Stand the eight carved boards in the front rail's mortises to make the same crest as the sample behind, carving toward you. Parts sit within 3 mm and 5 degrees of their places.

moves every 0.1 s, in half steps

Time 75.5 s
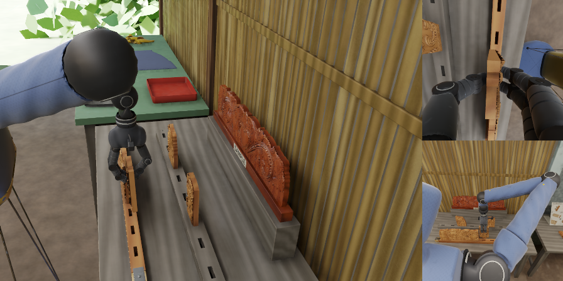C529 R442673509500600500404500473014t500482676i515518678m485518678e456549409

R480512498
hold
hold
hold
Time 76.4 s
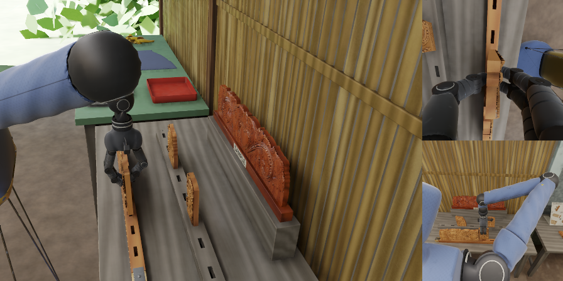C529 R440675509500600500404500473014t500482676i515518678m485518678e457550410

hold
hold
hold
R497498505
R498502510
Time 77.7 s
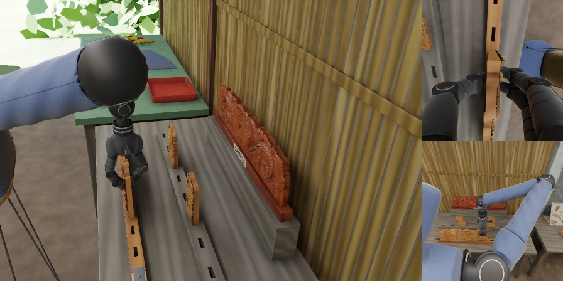C529 R440680510500600500404500473014t500482676i515518678m485518678e459553413

R497508500
R496508501
R496508501
R497510503
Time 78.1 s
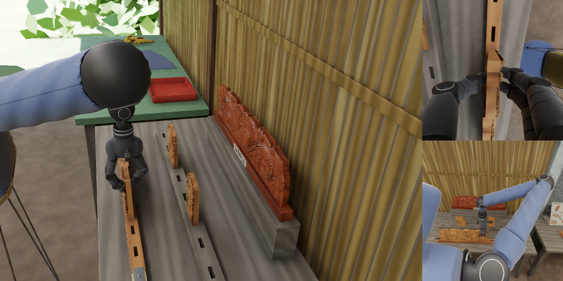C529 R440682510500600500404500473014t500482676i515518678m485518678e460555413

R498510501e502506496
R498506501
R496496501t500522491m500481493e501510492
hold
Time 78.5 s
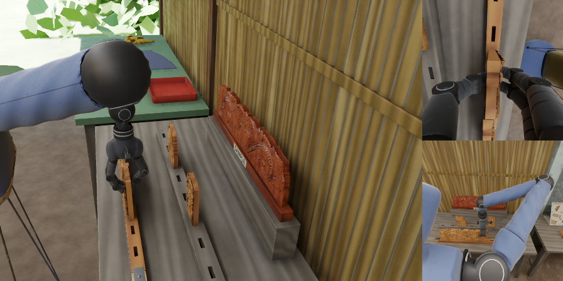C529 R440683510500600500404500473014t500482676i515518678m485518678e460555413

hold
hold
hold
hold
R498498501t500511495i500490496m500490496
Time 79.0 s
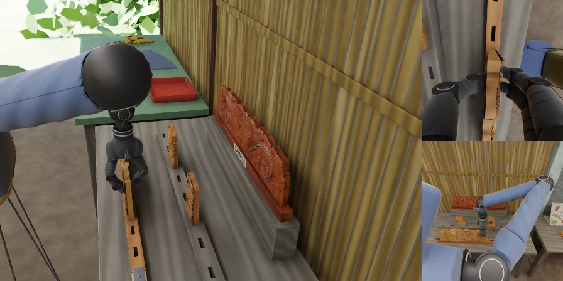C529 R440683510500600500404500473014t500481676i515518678m485518678e461556413

Rt500499500i500499500m500499500
Rt500498500i500501500m500501500
Rt500498500i500503500m500503500
Rt500498500i500504500m500504500
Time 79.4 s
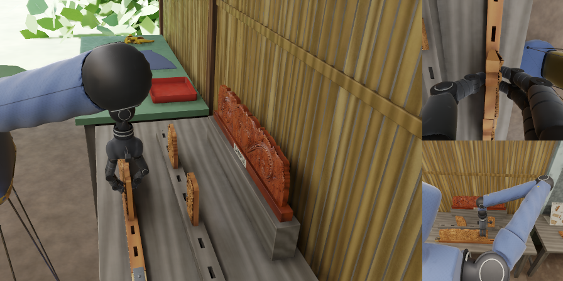C529 R440683510500600500404500473019t500478676i515520678m485520678e461556413

hold
hold
hold
R497488500t500493500i500508500m500507500
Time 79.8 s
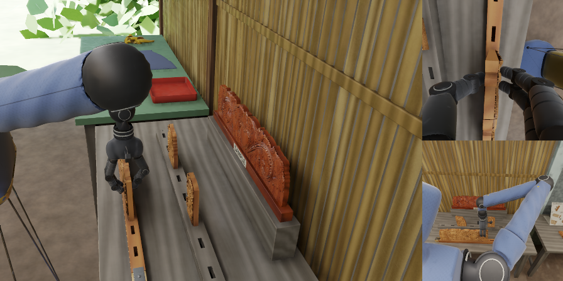C529 R440683510500600500404500473023t500477677i515522678m485522678e461556413

R497470497t500492500i500507500m500507500
R499446493
R504426489t500497500e466464461
R516420488e464462458
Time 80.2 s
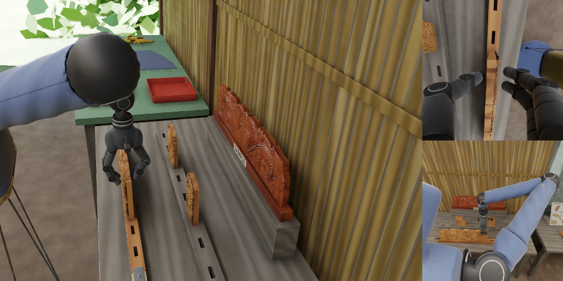C529 R441671508500600500404500473037t500469677i515529678m485529678e456551408

R536432490
R561452495
R587468497
R601480498e497506490
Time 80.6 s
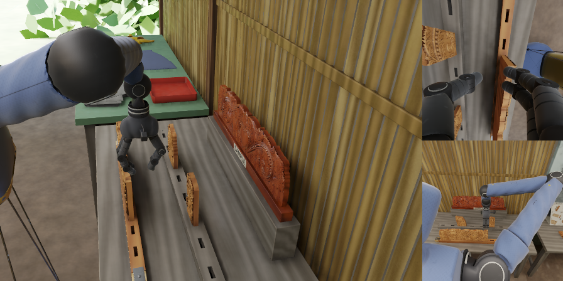C529 R456662506499600500404499473037t500469677i515529678m485529678e452548402

R607492498e502506496
R605498500e507510505
R606502501e512514508
R603504501e513512515
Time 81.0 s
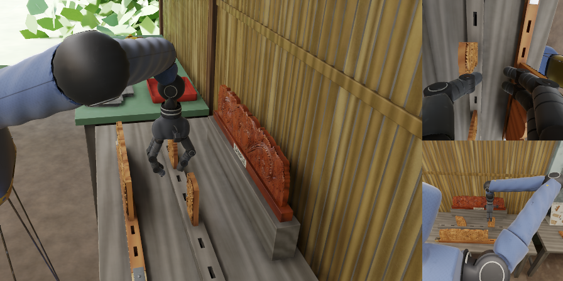C529 R479662506498600500404499473037t500469677i515529678m485529678e453549404

R592504500e513510515
R574504500e512510514
R554502501e509508511
R531500502
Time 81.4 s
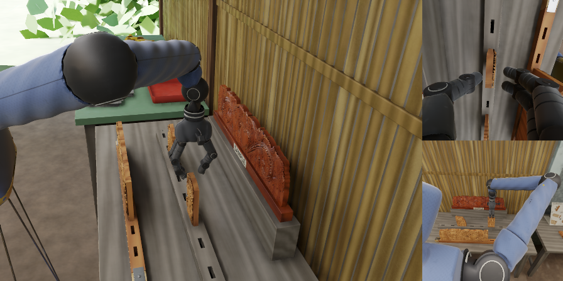C529 R493664505499600500404499473037t500469677i515529678m485529678e455550407

R510498502
hold
hold
hold
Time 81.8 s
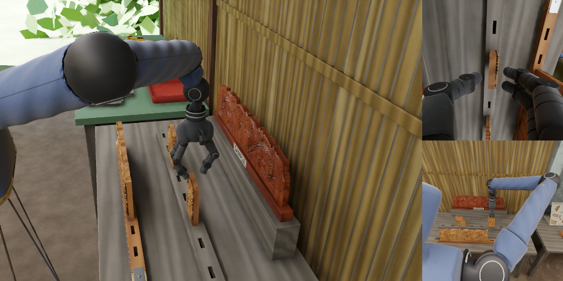C529 R494664505500600500404500473037t500469677i515529678m485529678e455550408

hold
R498496501
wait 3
R496518501t500502499i500497499m500498499
R496540501t500510497i500492498m500492498
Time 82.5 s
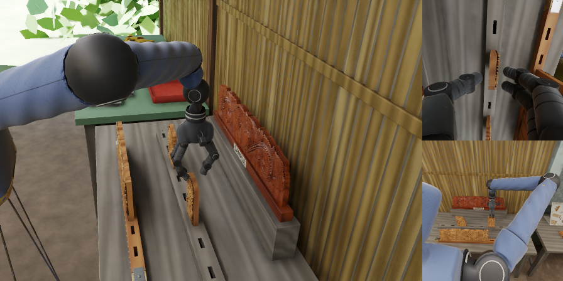C529 R494666505500600500404500473035t500470676i515528678m485528678e456551408

R497566500t500502499i500497499m500498499
R498578501t500508498i500494498m500493498e521544503
R497568503t500499502i500499501m500499501e518536506
R497546503t500501502i500497501m500498501e511526501
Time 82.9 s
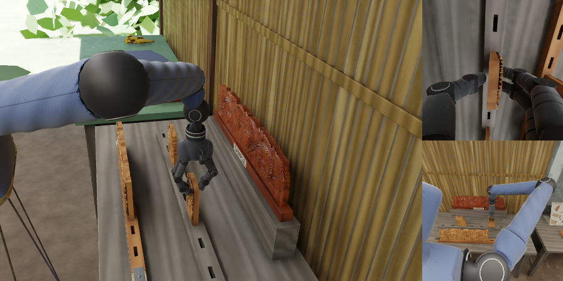C529 R494681505499600500404499473024t500476675i515523677m485523677e460558409

R496520501t500501502m500499502e505516496
Rt500504501i500496501m500496501e502508496
Rt500505500i500495500m500495500
Rt500505500i500495500m500494500
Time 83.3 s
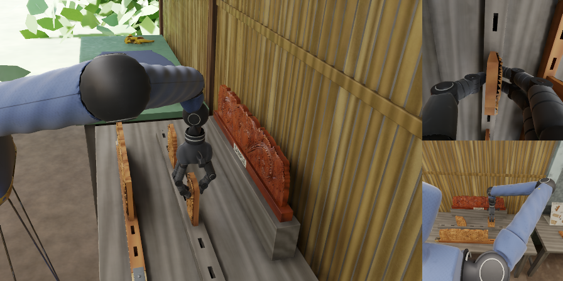C529 R494683505500600500404500473018t500479677i515520678m485520678e460559409

Rt500506500i500494500m500494500
R498498501t500505498i500496499m500497499
Rt500514494i500489496m500490496
Rt500522489i500483492m500483492
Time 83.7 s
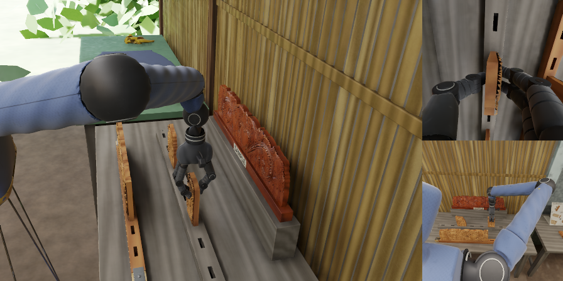C529 R494683505500600500404500473015t500481677i515518679m485518678e460559409

Rt500524488i500481491m500482492
Rt500524489i500481492m500481492
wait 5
R497494500
hold
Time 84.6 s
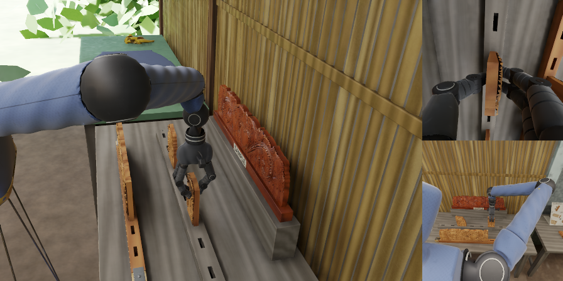C529 R494683505500600500404500473014t500481676i515518678m485518678e460559409

hold
hold
R498478501
R497460503
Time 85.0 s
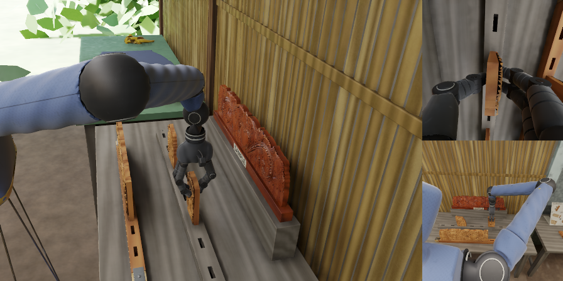C529 R494680505500600500404500473014t500481676i515518678m485518678e460559409

R493446501
R486446496
R467456492e483482480
R443470486e480486470
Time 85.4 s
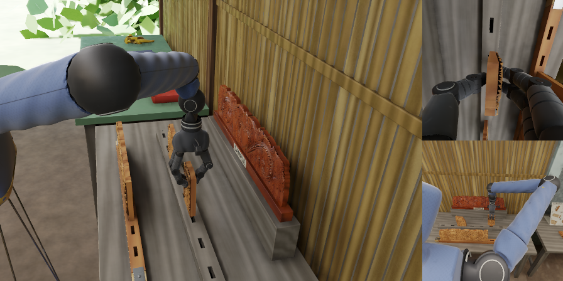C529 R490671504500600500404500473014t500481676i515518678m485518678e457554406

R420484474e478498456
R408492466e476506447
R403496457e473510441
R403498454e471512438
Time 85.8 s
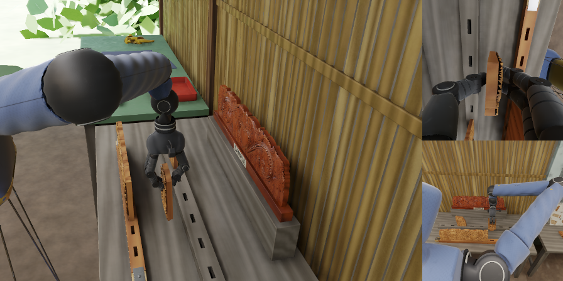C529 R471670496501600500404501473014t500481676i515518678m485518678e451554396

R401498456e470512441
R404502461e474512451
R411506471e480512462
R421512478e488514474
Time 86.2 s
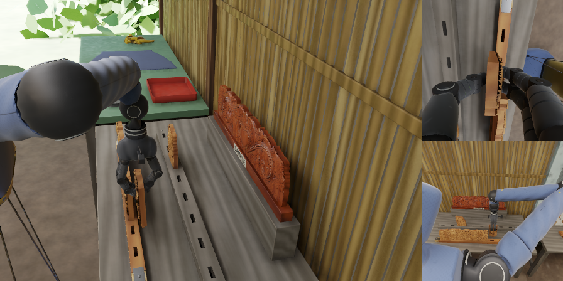C529 R452671489501600500404501473014t500481676i515518678m485518678e446555386

R444518487
R466518495
R483512499
hold
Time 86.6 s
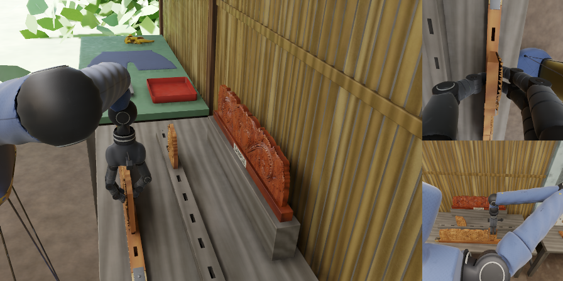C529 R446675487500600500404500473014t500481676i515518678m485518678e446557385

hold
hold
R498498504
R500502506
R499504508
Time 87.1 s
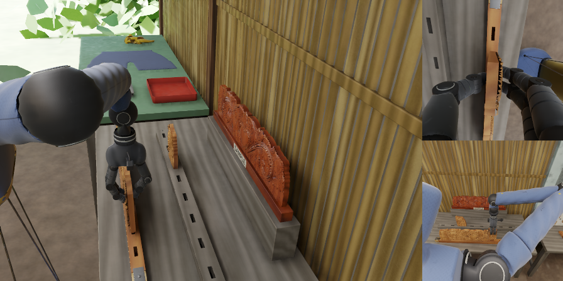C529 R446676488500600500404500473014t500481676i515518678m485518678e446558385

R499506508
R498506504
R497508503
R496508501
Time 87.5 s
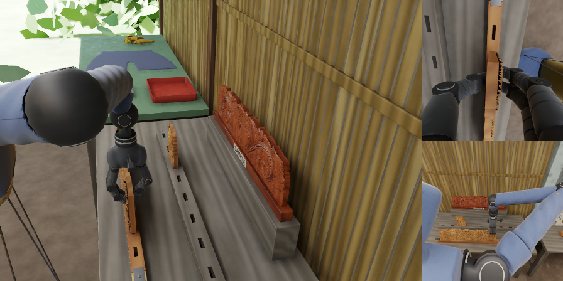C529 R446678489500600500404500473014t500481676i515518678m485518678e448558387

R497508500
R498508501
R498508501
R497508503
